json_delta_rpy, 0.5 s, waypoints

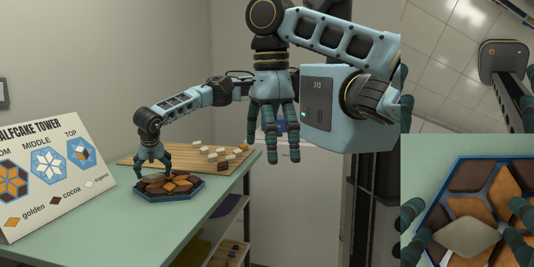R 594 -193 65, 0 -49 -87, -100 0 1, 81, tips 19 -49 131, 19 48 131, -19 47 131, -19 -47 132. L 360 338 270, 0 0 -100, 0 -100 0, 112, tips 19 66 131, 19 -66 131, -19 -66 131, -19 66 131. Base. Camera 545 885 419, -11 -97 -21, -99 12 -4

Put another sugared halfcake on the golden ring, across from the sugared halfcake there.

{"right": {"position": {"x": -0.7, "y": -1.9, "z": -0.8}, "thumb": {"thumb_x": 0.0, "thumb_y": -0.2, "thumb_z": 0.0}, "index": {"index_x": 0.0, "index_y": 0.4, "index_z": 0.0}, "middle": {"middle_x": 0.0, "middle_y": 1.8, "middle_z": 0.0}, "ring": {"ring_x": 0.0, "ring_y": -2.6, "ring_z": -0.1}}, "left": {"position": {"x": 0.1, "y": -0.9, "z": 0.2}, "rotation": {"roll": 0.1, "pitch": -0.1, "yaw": 0.0}}, "base": {"forward": -0.1, "left": 0.1, "turn_left": 0.0}}
